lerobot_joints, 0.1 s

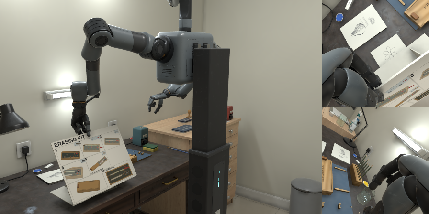R joints 32 83 -82 107 12 22 39, 459 -215 286, 18 32 -93, 42 83 37, 17, tips 17 23 123, 26 70 125, 6 44 75, -13 41 66. L joints 5 106 -50 127 73 -45 38, 305 419 284, -59 0 -80, -80 0 59, 0, tips 16 -38 123, 24 -51 125, 6 -52 124, -14 -42 57. Torso joints 897. Base. Camera -901 1301 696, 64 -75 -19, -76 -65 0
{"right_j1.pos": 31.7, "right_j2.pos": 83.2, "right_j3.pos": -81.7, "right_j4.pos": 107.2, "right_j5.pos": 11.9, "right_j6.pos": 22.1, "right_j7.pos": 39.1, "right_grip.pos": 17, "right_thumb_x.pos": 16.6, "right_thumb_y.pos": 23.4, "right_thumb_z.pos": 123.5, "right_index_x.pos": 25.6, "right_index_y.pos": 69.6, "right_index_z.pos": 125.3, "right_middle_x.pos": 5.6, "right_middle_y.pos": 43.7, "right_middle_z.pos": 74.5, "right_ring_x.pos": -13.1, "right_ring_y.pos": 40.7, "right_ring_z.pos": 66.5, "left_j1.pos": 5.1, "left_j2.pos": 105.9, "left_j3.pos": -50.2, "left_j4.pos": 127.4, "left_j5.pos": 73.2, "left_j6.pos": -44.6, "left_j7.pos": 38.2, "left_grip.pos": 0, "left_thumb_x.pos": 16.5, "left_thumb_y.pos": -38.3, "left_thumb_z.pos": 122.8, "left_index_x.pos": 23.9, "left_index_y.pos": -51.5, "left_index_z.pos": 124.8, "left_middle_x.pos": 5.6, "left_middle_y.pos": -51.8, "left_middle_z.pos": 123.6, "left_ring_x.pos": -13.5, "left_ring_y.pos": -42.4, "left_ring_z.pos": 56.5, "t1.pos": 896.7, "forward.pos": 0.0, "left.pos": 0.0, "turn_left.pos": 0.0}

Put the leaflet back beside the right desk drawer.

{"right_j1.pos": 31.6, "right_j2.pos": 83.2, "right_j3.pos": -81.7, "right_j4.pos": 107.2, "right_j5.pos": 11.9, "right_j6.pos": 22.1, "right_j7.pos": 39.1, "right_grip.pos": 18, "right_thumb_x.pos": 17.2, "right_thumb_y.pos": 23.9, "right_thumb_z.pos": 124.2, "right_index_x.pos": 25.8, "right_index_y.pos": 70.4, "right_index_z.pos": 125.3, "right_middle_x.pos": 5.6, "right_middle_y.pos": 43.7, "right_middle_z.pos": 74.6, "right_ring_x.pos": -13.2, "right_ring_y.pos": 40.6, "right_ring_z.pos": 66.6, "left_j1.pos": 6.0, "left_j2.pos": 102.0, "left_j3.pos": -49.5, "left_j4.pos": 131.3, "left_j5.pos": 67.3, "left_j6.pos": -49.6, "left_j7.pos": 45.7, "left_grip.pos": 0, "left_thumb_x.pos": 22.7, "left_thumb_y.pos": -73.0, "left_thumb_z.pos": 103.6, "left_index_x.pos": 21.9, "left_index_y.pos": -29.7, "left_index_z.pos": 113.8, "left_middle_x.pos": 5.6, "left_middle_y.pos": -36.6, "left_middle_z.pos": 114.2, "left_ring_x.pos": -13.3, "left_ring_y.pos": -41.6, "left_ring_z.pos": 57.0, "t1.pos": 896.8, "forward.pos": 0.1, "left.pos": -0.2, "turn_left.pos": 0.0}
